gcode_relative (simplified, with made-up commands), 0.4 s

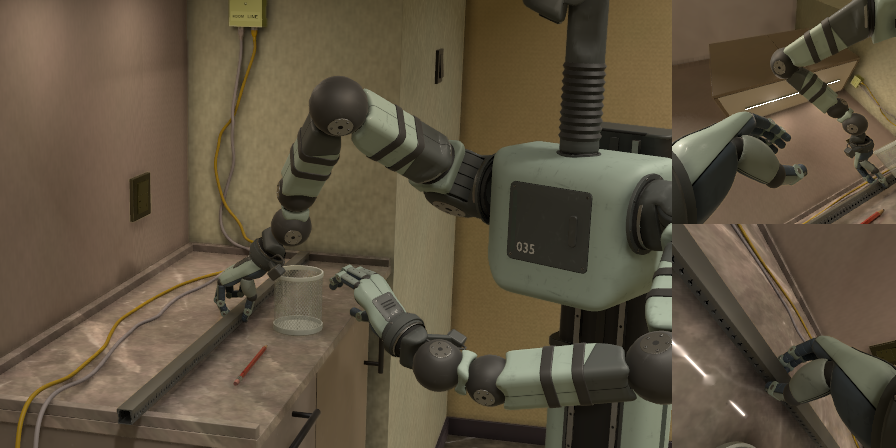R 300 -527 22, -10 -10 -99, 50 -87 3, 14, tips 13 24 105, 20 51 106, 6 52 105, -8 34 53. L 399 -166 154, -21 -94 -25, -16 29 -94, 36, tips 12 -15 104, 17 -64 105, 3 -63 106, -10 -64 102. Camera 1569 872 609, -72 -66 -22, -68 73 2

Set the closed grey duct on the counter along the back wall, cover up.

T1 G91 G1 X0.6 Y0.1 Z1.9 A0.0 B0.0 C0.0 S0.0
T1 M100 (ring) 0.0 0.1 -3.6
T2 G91 G1 X0.0 Y0.0 Z0.0 A0.0 B0.0 C0.0 S36.5
